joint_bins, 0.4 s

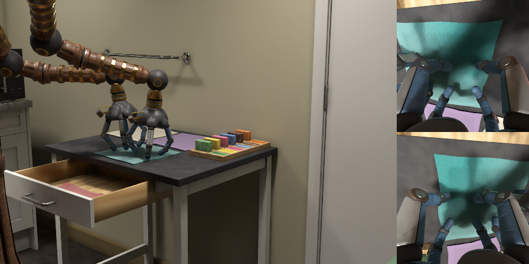R joints -63 55 112 91 -44 -80 -88, 595 -105 847, 0 20 -98, 71 69 14, 80, tips 0 -52 178, 47 0 176, 0 47 177, -47 0 177. L joints 39 35 -89 87 43 -79 2, 602 27 846, 0 -20 -98, -71 69 -14, 79, tips 0 52 177, 46 0 176, 0 -46 176, -48 0 176. Torso joints 563. Base. Camera -778 -1557 1327, 74 64 -20, 66 -75 0

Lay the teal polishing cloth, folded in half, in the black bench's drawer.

129 127 128 128 129 128 127 105 128 121 131 141 128 133 128 141 132 114 128 133 129 128 127 128 128 128 127 105 128 135 131 142 128 133 128 114 133 115 128 133 128 128 128 128
